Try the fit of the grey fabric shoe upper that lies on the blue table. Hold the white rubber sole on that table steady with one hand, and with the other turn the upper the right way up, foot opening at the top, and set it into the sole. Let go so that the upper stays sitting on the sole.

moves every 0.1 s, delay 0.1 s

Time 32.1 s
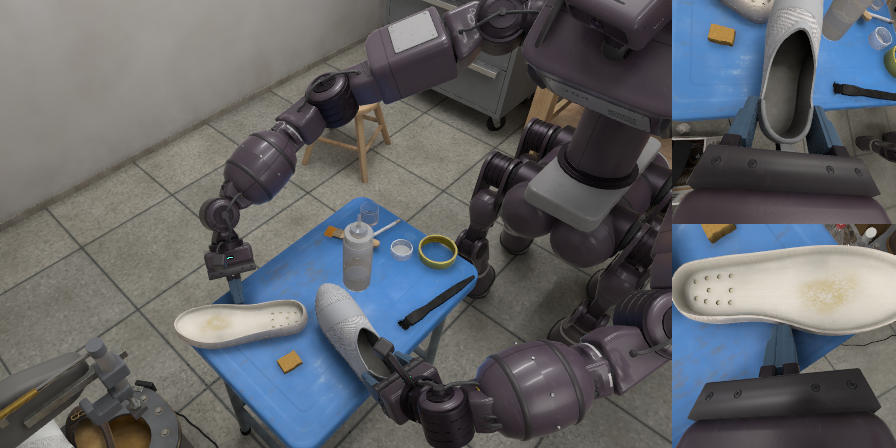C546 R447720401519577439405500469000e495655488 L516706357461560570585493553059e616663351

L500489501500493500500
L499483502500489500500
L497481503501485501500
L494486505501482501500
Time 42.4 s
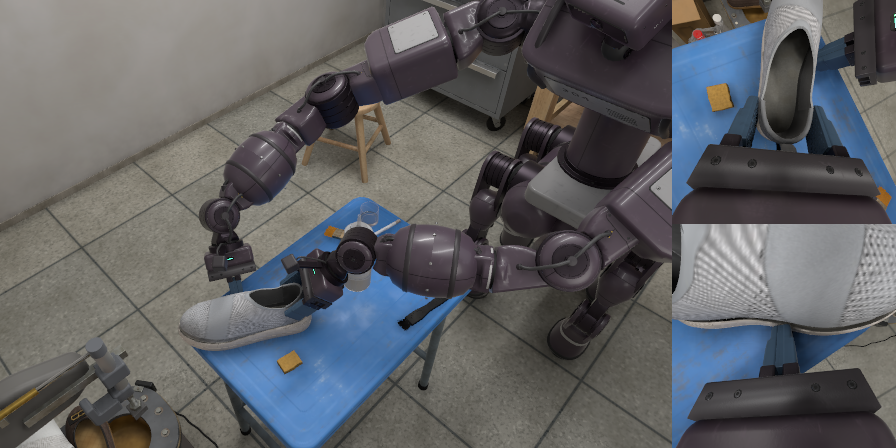C546 R448720400519577439405500469000e495655487 L473706395428569489481496598059e592666384

L500500500500500500526
hold
hold
hold
hold
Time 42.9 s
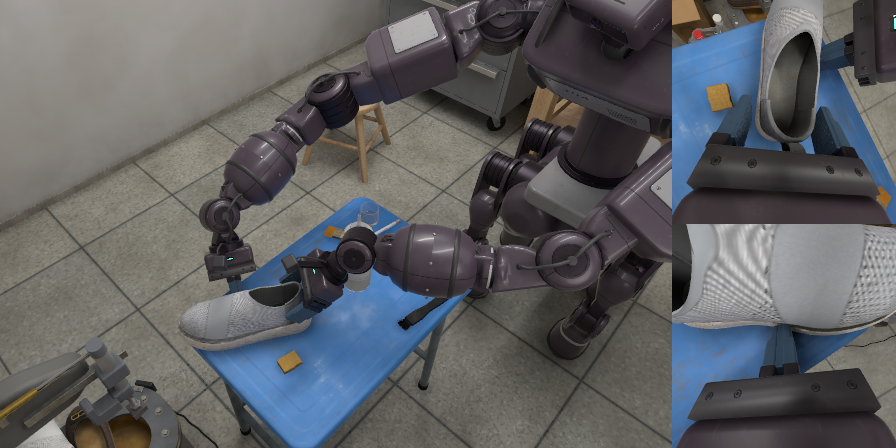C546 R448720400519577439405499469000e495655487 L473706395428569489481496598080e592666384

hold
R500501501 L500500500
R499500506 L502495500
R497495510 L505489501
R494477506 L507480501
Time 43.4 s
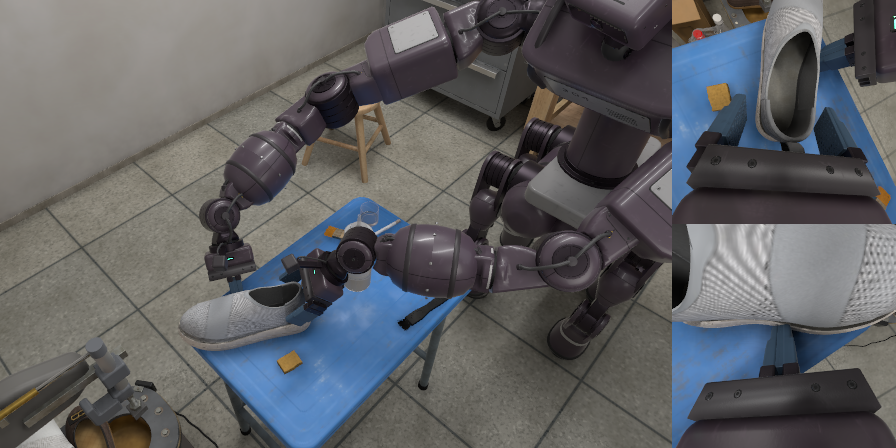C546 R448720401519577439405500469000e495655488 L473706395428569489481496598085e592666383

R494460497 L510475500
R494452491499501500500 L511469496
R494455489499503500500 L513465491
R489469485496507499500 L513462487
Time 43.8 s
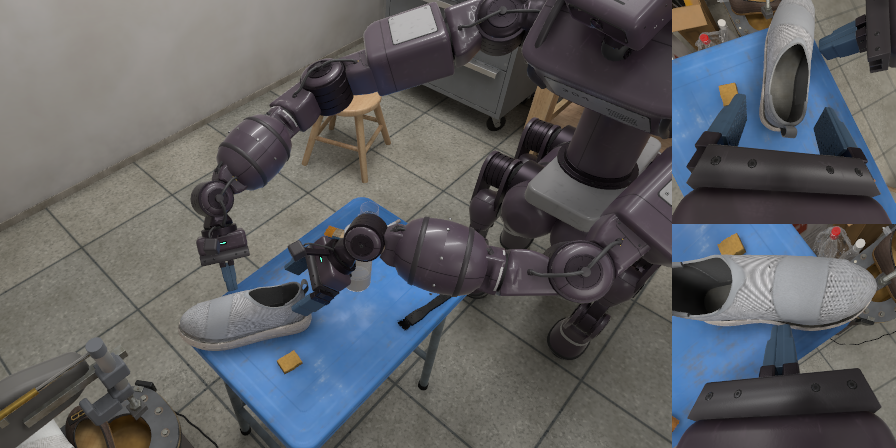C546 R446707401519577439405499470000e492648492 L477696395428568489481496598085e595666377

R486484480493512499500 L513461485
R484495477491516499500 L511467486
R483497476490517499500 L508476489
R483497476490517499500 L505487494
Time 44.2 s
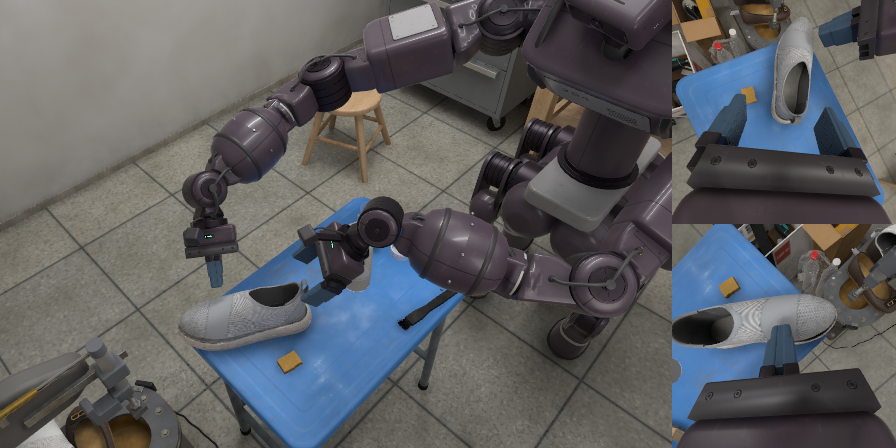C546 R439698392508570429401499487000e492647488 L483680389428569489481496598085e599661367

R483498477491517499500
R484499478492516500500
R486500481492514500500
R490506488495509500500
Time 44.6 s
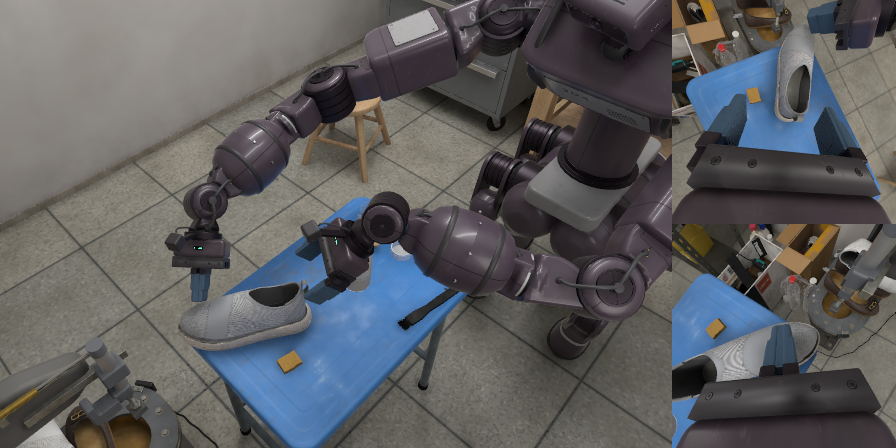C546 R433697383492561421401500510000e494650481 L484678388428569489481496598085e599661367

R495512495497504500500
R499513498
R500511500
R500506500
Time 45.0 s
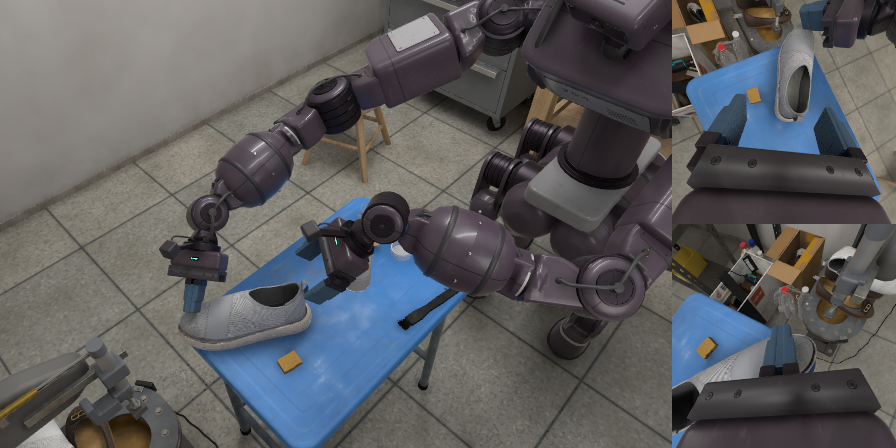C546 R431701381487557419401500516000e497653477 L484678388428569489481496598085e599661367

hold
R501504500501500500500
hold
hold
